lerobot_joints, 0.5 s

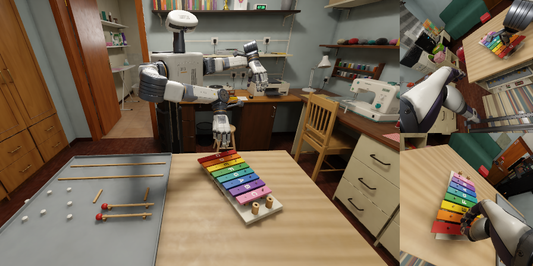R joints 91 31 -106 112 54 -96 124, 527 -136 106, 0 0 -100, 77 -64 0, 6, tips 15 36 124, 24 57 126, 6 57 125, -10 43 56, -22 42 51. L joints 98 68 -75 129 -95 75 -144, 450 201 308, 0 0 -100, -88 48 0, 96, tips 15 12 123, 21 -106 124, 4 -106 125, -13 -107 122, -28 -104 102. Torso joints 708. Base. Camera 974 -717 533, -65 62 -45, 69 72 -1
{"right_j1.pos": 90.8, "right_j2.pos": 30.7, "right_j3.pos": -106.5, "right_j4.pos": 111.6, "right_j5.pos": 53.5, "right_j6.pos": -95.6, "right_j7.pos": 124.2, "right_grip.pos": 7, "right_thumb_x.pos": 14.7, "right_thumb_y.pos": 35.6, "right_thumb_z.pos": 124.3, "right_index_x.pos": 23.6, "right_index_y.pos": 57.0, "right_index_z.pos": 126.1, "right_middle_x.pos": 5.9, "right_middle_y.pos": 57.1, "right_middle_z.pos": 125.3, "right_ring_x.pos": -10.1, "right_ring_y.pos": 42.5, "right_ring_z.pos": 55.8, "right_little_x.pos": -21.8, "right_little_y.pos": 41.8, "right_little_z.pos": 50.8, "left_j1.pos": 97.9, "left_j2.pos": 67.6, "left_j3.pos": -74.9, "left_j4.pos": 129.3, "left_j5.pos": -94.5, "left_j6.pos": 74.9, "left_j7.pos": -144.2, "left_grip.pos": 100, "left_thumb_x.pos": 15.1, "left_thumb_y.pos": 12.0, "left_thumb_z.pos": 123.1, "left_index_x.pos": 21.1, "left_index_y.pos": -105.6, "left_index_z.pos": 124.2, "left_middle_x.pos": 4.0, "left_middle_y.pos": -106.2, "left_middle_z.pos": 125.3, "left_ring_x.pos": -12.5, "left_ring_y.pos": -106.9, "left_ring_z.pos": 121.5, "left_little_x.pos": -28.1, "left_little_y.pos": -104.4, "left_little_z.pos": 102.2, "t1.pos": 707.8, "forward.pos": 0.0, "left.pos": 0.0, "turn_left.pos": 0.0}

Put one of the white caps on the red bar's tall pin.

{"right_j1.pos": 88.0, "right_j2.pos": 26.0, "right_j3.pos": -107.0, "right_j4.pos": 107.1, "right_j5.pos": 52.0, "right_j6.pos": -94.8, "right_j7.pos": 125.7, "right_grip.pos": 0, "right_thumb_x.pos": 15.9, "right_thumb_y.pos": 46.8, "right_thumb_z.pos": 120.7, "right_index_x.pos": 22.1, "right_index_y.pos": 50.0, "right_index_z.pos": 123.8, "right_middle_x.pos": 6.4, "right_middle_y.pos": 52.7, "right_middle_z.pos": 123.3, "right_ring_x.pos": -10.6, "right_ring_y.pos": 42.0, "right_ring_z.pos": 56.3, "right_little_x.pos": -21.4, "right_little_y.pos": 41.8, "right_little_z.pos": 50.8, "left_j1.pos": 98.0, "left_j2.pos": 67.6, "left_j3.pos": -74.8, "left_j4.pos": 129.2, "left_j5.pos": -94.3, "left_j6.pos": 75.0, "left_j7.pos": -144.3, "left_grip.pos": 100, "left_thumb_x.pos": 15.0, "left_thumb_y.pos": 12.0, "left_thumb_z.pos": 123.1, "left_index_x.pos": 21.1, "left_index_y.pos": -105.6, "left_index_z.pos": 124.2, "left_middle_x.pos": 4.0, "left_middle_y.pos": -106.2, "left_middle_z.pos": 125.3, "left_ring_x.pos": -12.6, "left_ring_y.pos": -106.9, "left_ring_z.pos": 121.5, "left_little_x.pos": -28.2, "left_little_y.pos": -104.4, "left_little_z.pos": 102.2, "t1.pos": 707.1, "forward.pos": 0.1, "left.pos": 0.1, "turn_left.pos": 0.0}
